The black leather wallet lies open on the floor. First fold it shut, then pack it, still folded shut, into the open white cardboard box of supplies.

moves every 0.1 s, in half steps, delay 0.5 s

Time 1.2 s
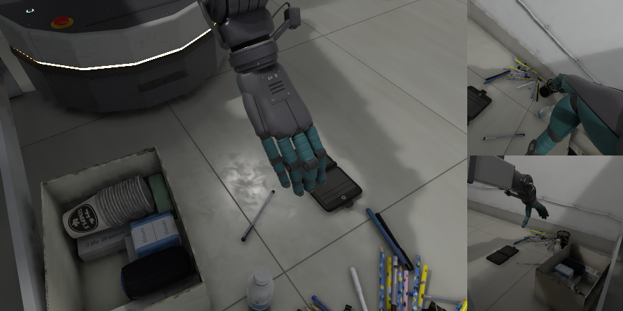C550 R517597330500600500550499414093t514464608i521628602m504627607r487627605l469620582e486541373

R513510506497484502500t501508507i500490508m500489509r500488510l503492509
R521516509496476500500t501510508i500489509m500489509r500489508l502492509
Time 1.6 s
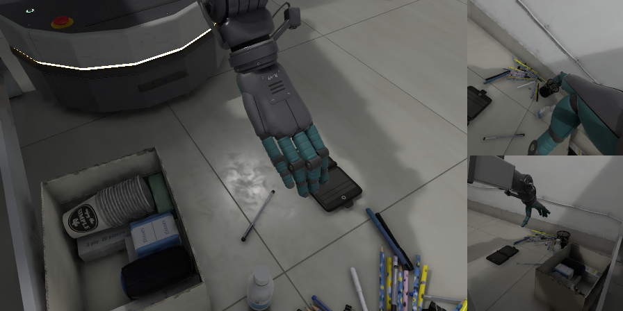C550 R517598330500600499551499414093t515464606i521629601m504629605r487629603l469622579e486541373

R530524515494462501500t500502501i500496503m500497502l500497503
R531524514492462502500t500500499i500498502
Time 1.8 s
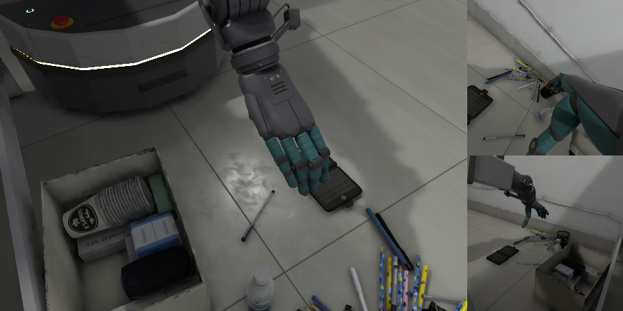C550 R518599331499600498556499417093t515469609i521623606m504622611r487621609l470618585e487542373

R531524514492464502500t500501500r500499500
R531524514494464501500t500504501
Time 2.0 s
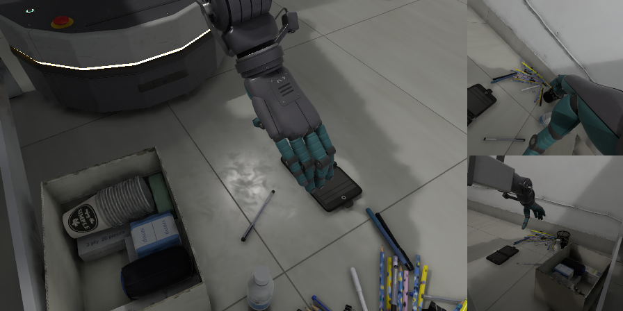C550 R520600332500600496562497422093t515473613i521618610m504617615r487616613l471614589e487543373

R532526516493462500500t500507503i500496502m500498501
R532526516493462500500t500501500i500499500m500501500
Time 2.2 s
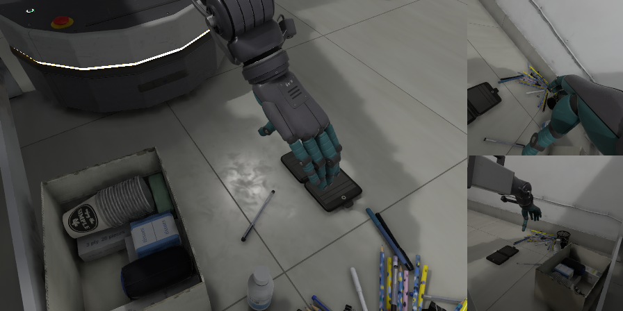C550 R524603333499600494573496431093t515478617i521614612m504615617r487615614l471611592e488545373

R530524515494464501500t500500501m500501499
R530524515494464501500t500499500i500502499m500501500
